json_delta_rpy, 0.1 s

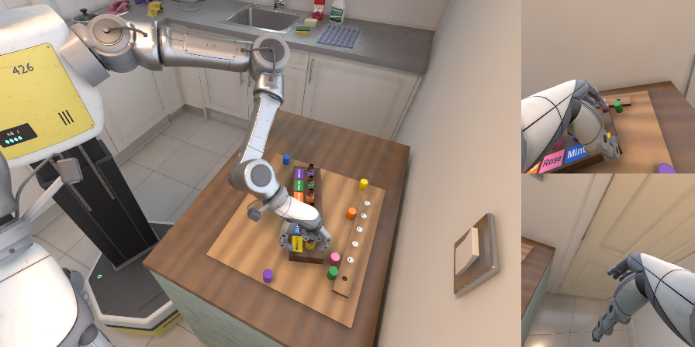R 658 -29 327, 0 0 -100, 100 0 0, 104, tips 9 -10 133, 25 112 135, 7 113 135, -11 113 131. L 667 361 77, 32 -13 -94, -68 -72 -13, 37, tips 13 -14 127, 16 -88 128, 6 -47 79, -11 -44 70. Base. Camera 843 67 699, -52 44 -73, 64 77 0

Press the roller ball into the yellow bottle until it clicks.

{"left": {"position": {"x": -0.1, "y": 0.2, "z": 1.3}, "grip": 0.34, "thumb": {"thumb_x": -0.2, "thumb_y": -1.5, "thumb_z": -1.9}, "index": {"index_x": 0.0, "index_y": 2.0, "index_z": -2.0}, "middle": {"middle_x": -0.1, "middle_y": 0.1, "middle_z": -1.1}}}
